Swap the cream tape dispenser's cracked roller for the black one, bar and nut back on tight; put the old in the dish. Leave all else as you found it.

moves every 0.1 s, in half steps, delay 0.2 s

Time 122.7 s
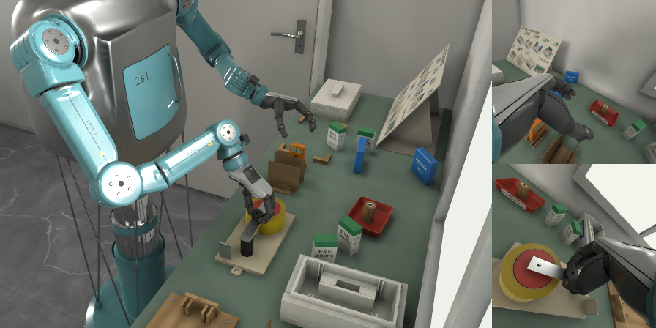C534 R509692481501600501558500418022t514527624i524564625m507566625e436649456 L539666543538558428411500454079t515500625i521406626m504406626e475642634

R497498500499510502500
hold
Rt502519495i498490497m500492497
Rt501508498i499495499m500496499
R497498500500498500500t500499500i500501500m500501500
hold
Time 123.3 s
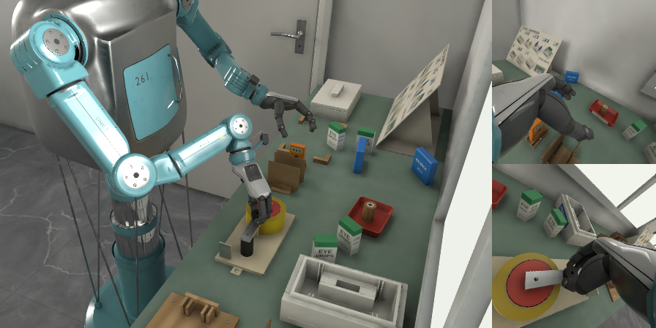C534 R509692481500600500543500410022t516527624i524564625m506565625e439649461 L539666543538558428411500454079t515500625i521406626m504406626e475642635

R497500500500498500500t500498500i500501500m500502500
R499500502500464500500t500498500i500502500m500502500
R500500500499418502500t500496500i500503500m500504500
R498500499500388500500t500498500i500503500e460472394
R498500499502380501500i500504500
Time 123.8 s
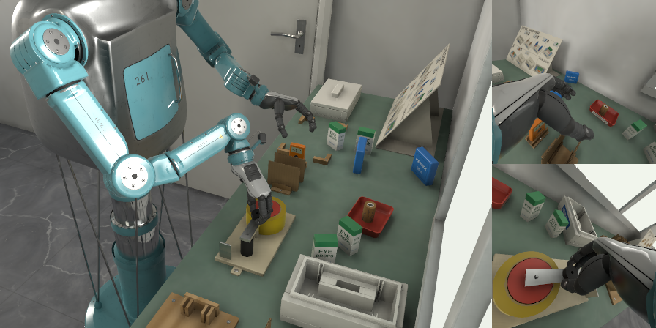C534 R509692481500600500559499420029t516524624i524568626m506568625e435649453 L539666543538558428411500454079t515500625i521406626m504406626e475642635

R500500500502380501500t499500500i500502500
R500500500502380501500e488434410
R500500500502388501500
R501498498503400500500
R501498498504408501500
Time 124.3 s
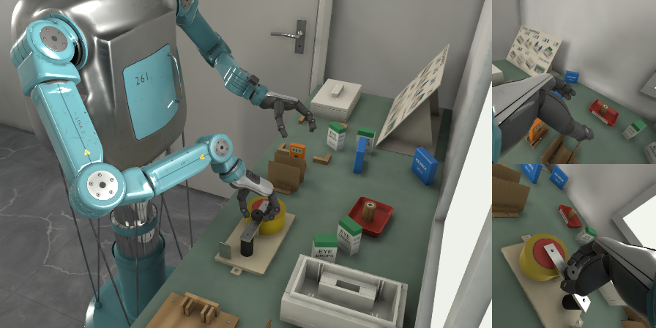C534 R508692481499600498599501516033t515522624i524571626m506571625e430634429 L539666543538558428411500454079t515500625i521406626m504406626e475642635

R503498497503416500500
R504498495502422501500
R504498498502422501500
R503498500502416501500
R502498501500408500500
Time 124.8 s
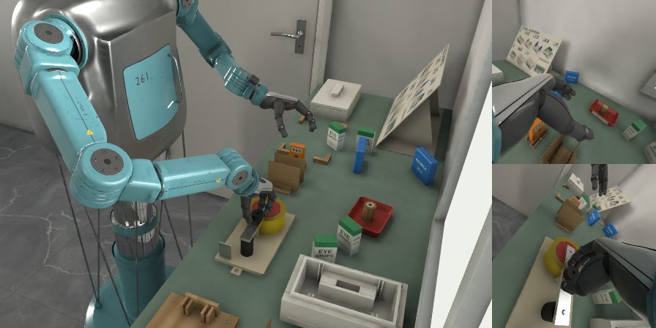C534 R508692480499600499558501582033t515522624i524571626m506571625e439622426 L539666543538558428411500454079t515500625i521406626m504406626e475642635

R502498501500398500500
R502500501502388501500
R500498503502404501500
R500496503500448500500
hold
